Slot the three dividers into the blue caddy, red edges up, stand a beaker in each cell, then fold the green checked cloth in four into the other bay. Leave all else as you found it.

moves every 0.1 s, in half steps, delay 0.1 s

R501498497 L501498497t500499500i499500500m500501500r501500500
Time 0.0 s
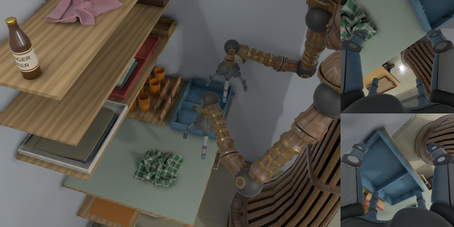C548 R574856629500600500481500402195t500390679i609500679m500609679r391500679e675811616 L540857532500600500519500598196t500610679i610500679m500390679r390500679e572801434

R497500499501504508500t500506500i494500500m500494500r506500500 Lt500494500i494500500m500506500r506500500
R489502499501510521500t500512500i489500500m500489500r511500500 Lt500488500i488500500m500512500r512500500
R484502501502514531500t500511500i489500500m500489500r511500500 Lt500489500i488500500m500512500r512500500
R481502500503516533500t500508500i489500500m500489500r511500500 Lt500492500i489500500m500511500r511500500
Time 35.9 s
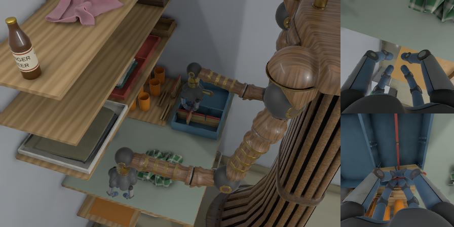C548 R524871602499600502408500460005t500489678i512500678m499514678r487503678e620807560 L438863463483598506574509567037t500528679i528500679m500472679r471500679e552802439

R504508500t496520487
Rt496520487m512473480
Rt496520487i473512480
R504506500496500502500t496520487
R503490503488498503500t496520487
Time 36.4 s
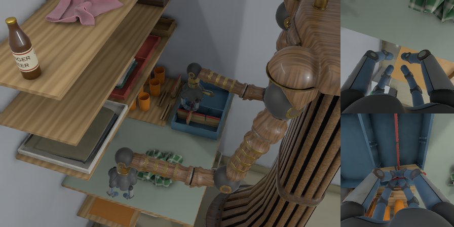C548 R524871602498600502408499460005t500489678i512500678m499514678r487503678e620807560 L438863463483598506574509567037t500528679i528500679m500472679r471500679e552802439

R504474505483496505500t496520487m513472480
R502472506479496507500t496520487
R502480504477498507500t496520487
R502488499483500505500t496520487m513473480
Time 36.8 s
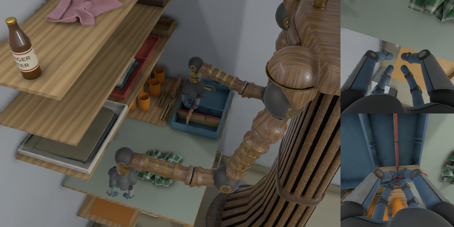C548 R524867603495599490409491459005t500489678i511499677m499513677r487502678e619807560 L438863463483598505574509567037t500528679i528500679m500472679r471500679e552802439

R502496499491500504500t496520487i473513480
R502498499t496520487
R502498499498500501500t496520487
Rt496520487
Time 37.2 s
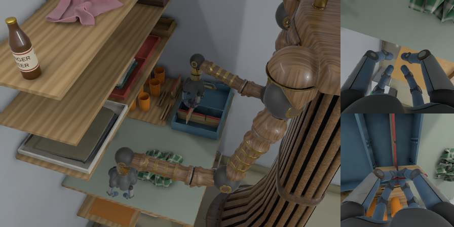C548 R524866603492598483410486460005t500489678i511499677m499513677r487502678e618807561 L438863463483598505574509567037t500528679i528500679m500472679r471500679e552802439

Rt496520487
R502500499t496520487m514473481
R503502501506498498500t496520487
R503506501508498494500t496520487
R502506499509498496500t496520487m514473480
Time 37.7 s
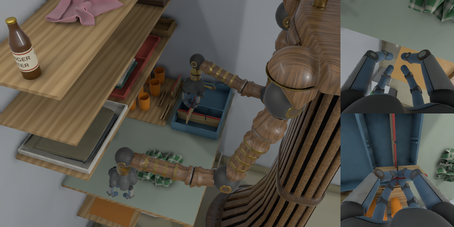C548 R524866603493598484410487459005t500489678i511499677m499513677r487502678e618807561 L438863463483598505574509567037t500528679i528500679m500472679r471500679e552802439

R502504499507500497500t496520487i473514479
R503500501504500498500t496520487
R503498501t496520487
Rt496520487m515473480
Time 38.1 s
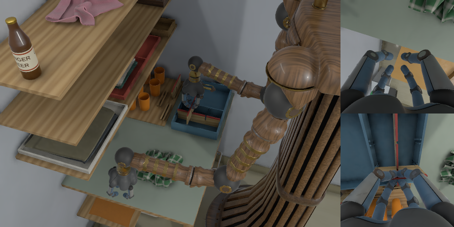C548 R524868603496599490410492458005t500489678i511500677m499513677r487502678e618807561 L438863463483598505574509567037t500528679i528500679m500472679r471500679e552802439

Rt496520487
R502500499t496520487
R503504497504500500500t496520487
R501508493506500500500t496520487
R500510494504500500500t496520487
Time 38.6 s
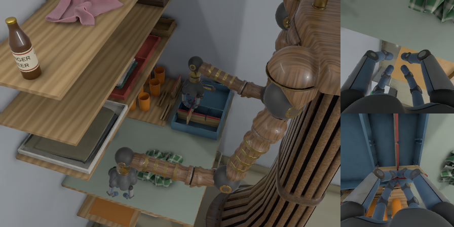C548 R524868603496599491410493458005t500489678i511500677m499513677r487502678e619807560 L438863463483598505574509567037t500528679i528500679m500472679r471500679e552802439

R500514496504500500500t496520487i473515479
R501514497t496520487
R502510499t496520487
R502508499t495520487m516473480
